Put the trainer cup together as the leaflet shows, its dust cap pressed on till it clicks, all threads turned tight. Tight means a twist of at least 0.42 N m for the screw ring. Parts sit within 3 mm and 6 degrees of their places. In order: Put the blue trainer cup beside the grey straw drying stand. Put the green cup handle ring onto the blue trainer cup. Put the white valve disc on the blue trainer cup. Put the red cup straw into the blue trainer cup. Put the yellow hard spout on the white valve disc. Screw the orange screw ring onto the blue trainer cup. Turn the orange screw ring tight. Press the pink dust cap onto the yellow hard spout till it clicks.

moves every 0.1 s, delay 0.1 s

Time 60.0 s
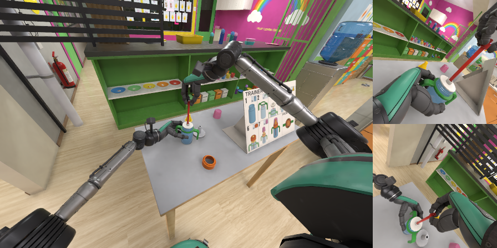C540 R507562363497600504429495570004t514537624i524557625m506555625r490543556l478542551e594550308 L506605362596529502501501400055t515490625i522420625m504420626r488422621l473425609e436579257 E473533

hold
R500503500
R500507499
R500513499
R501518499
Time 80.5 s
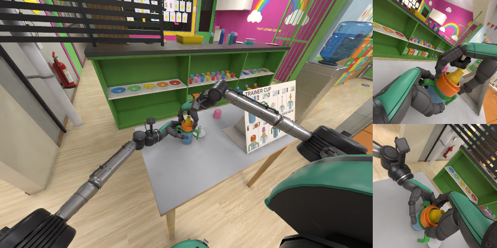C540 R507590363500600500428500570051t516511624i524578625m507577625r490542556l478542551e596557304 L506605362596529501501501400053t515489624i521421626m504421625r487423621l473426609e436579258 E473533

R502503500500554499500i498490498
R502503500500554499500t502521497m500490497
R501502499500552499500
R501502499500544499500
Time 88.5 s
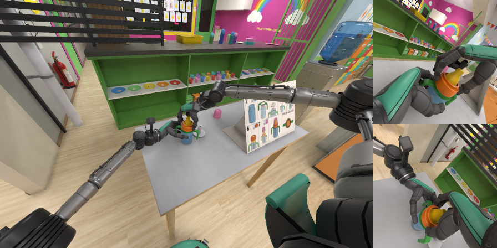C540 R507592363501600500425501566051t514512624i525577625m507578625r490541561l479540555e598527307 L506605362596529501501501400053t515490624i521421625m504421625r488423622l473426609e436579258 E473533

R501500500501550500500t503521497i498490499m500488498r500501497l500500498
R501500500501553499500t503519498i498491499m500489498l500500498
R501500499500553499500t503518498m499490498r500501498l500501498
R500500499500553499500t502517498i498491499r500501498
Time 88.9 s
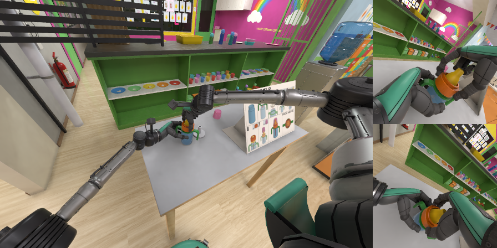C540 R507592363500600500482500598051t515511624i524577626m507578626r490541558l479541553e592527312 L506605362596529501501501400053t515489624i521421626m504421626r488423621l473426609e437579258 E473533

R500500498500553499500i499492499l500501499e456496522
R500500498500553499500t501516498r499501499e453491519
R500500497500553499500t501517498i499491499r499501499
R500500497499554499500
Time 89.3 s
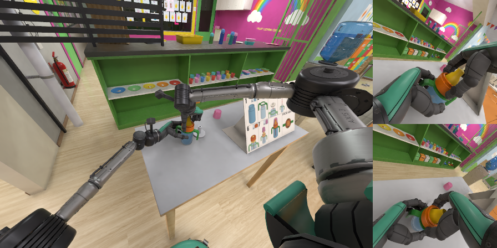C540 R508592363500600501552500586052t515511624i524578626m506578626r490542556l478542551e576525320 L506605362596529501501501400053t515490624i521421626m504421626r488423621l473426609e436579257 E473533

R500500497499553499500e459500509
R500500497499548499500t501519497i499490498e462490505
R499500497499541499500t500518498e467486502
R499500497499527500500t500508499i499495499m500495499
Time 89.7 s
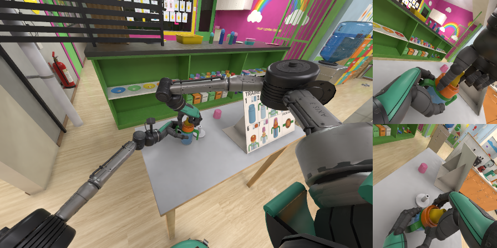C540 R508592362500600501595499531051t516511624i524578626m506578626r490543556l478542551e559524324 L506605362596529501501501400053t515490624i521421626m504421625r488423621l473426609e436579257 E473533

R500499498500511500500t499500500i499500500m499500500
R500500499500492501500t500499500i500501500m500501500
R500500500499477501500t499499500i500502500m500502500
R500500500499464501500t499498500i500502500m500502500e520489496
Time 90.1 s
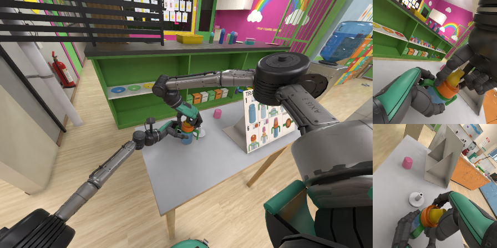C540 R508592362500600501599499515055t516509624i524580625m506579626r490543556l478542551e557522324 L506605362596529502501501400053t515490624i521421626m504421625r488423621l473426609e436579257 E473533

R500499501499454500500t499497500i500503500m500504500
R500499501500449500500t499492500i499510500m500510500r500498503l500500502
R500500501500447500500t499495500i499510500m500508500r500498506l501498505e540496490
R500500502500447501500t500498500i500506500r500499505l500499503
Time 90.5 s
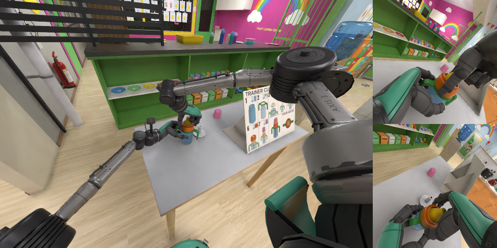C540 R508592362501600500571500570067t515504624i524587626m506586626r490541557l478542552e569518321 L506605362596529502502501400053t515490624i521421626m504421625r488423621l473426609e437579257 E473533

R500499501499447501500t500501500r500500503l501498505
R500500500499448501500i500499500r500500502l500499504
R499500501500448501500i500499500r500500502l501499503
R499500501500448501500r500500502l500500502
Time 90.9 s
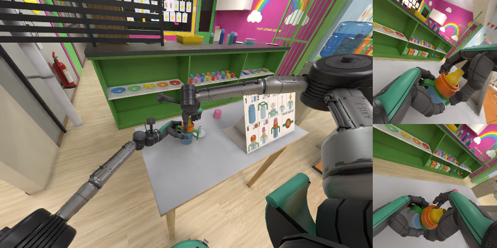C540 R508592362501600499515501599070t515504624i524590626m506589626r490541562l478539557e583520316 L506605362596529502501501400053t515490624i521421626m504421625r488423621l473426609e437579258 E473533

R500499501500447501500r500500502
R500499500500449501500r500500502
R500499501500454501500r500500502
R499499501499458501500t500503500i500497500m501497500
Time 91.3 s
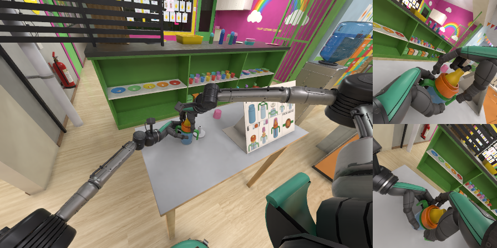C540 R507592362502600500446501584070t515504624i524590626m506589626r490541565l478539559e596525309 L506605362596529502501501400053t515490624i521421626m504421625r488423621l473426609e436579258 E473533

R499499500499461502500t500509500i500492500m501491500
R499500500499467502500t500512500i500488500m500488500
Rt500511500i500488500m500488500
R500499501500499501500t499502500i500501500m500500499e499497501
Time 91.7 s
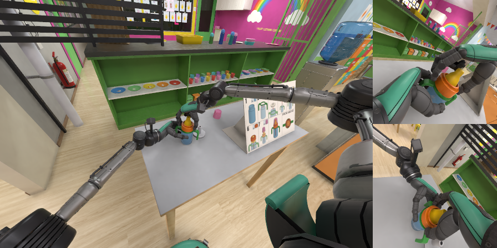C540 R507592362501600500410501544057t516510625i524582626m507581626r490541566l478539559e597527308 L506605362596529502502501400053t515490624i521421626m504421625r488423621l473426609e437579258 E473533

R500500501500516500500t499514499i499499500m500497498r500500498l501500498e502496498
R501500501500529500500t500526496i499494499m500491497r500500497e504502496
R501500501500538500500t501530494i499488498m499488497l501500497e503510498
R501500501500543500500t503532493i499485497m499484496r500500497
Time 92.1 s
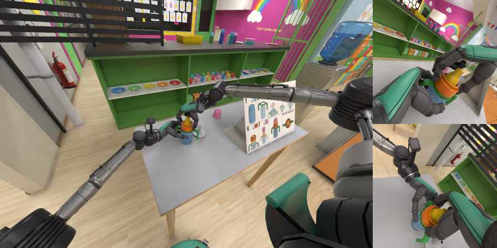C540 R507592362501600500421500562052t515513624i524580626m507580625r490541564l479539558e598528307 L506604362596529502502501400053t516489624i521421626m504421626r488423621l473426609e436579258 E473533

R500500501501547500500m499482496r500500497l501500498
R500500501501550500500l501500498
R501500501501553500500m500483496r500500497l500500498
R501500500501554499500l500500498
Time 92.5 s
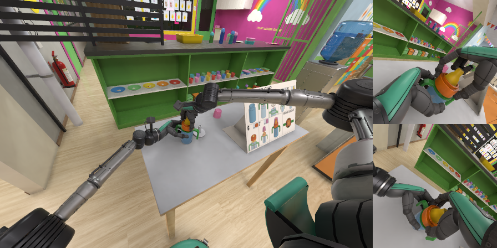C540 R507592362500600500465500594051t515513624i524578625m506579625r490540561l479540555e595528310 L506604362596529501501501400053t516489624i521421626m504421626r488423621l473426609e436579257 E473533

R501499500501554499500
R500500499500553499500t504532493i498486498r500501497l500501498e454496522
R500500499500545499500
R501499498501533499500e469496511
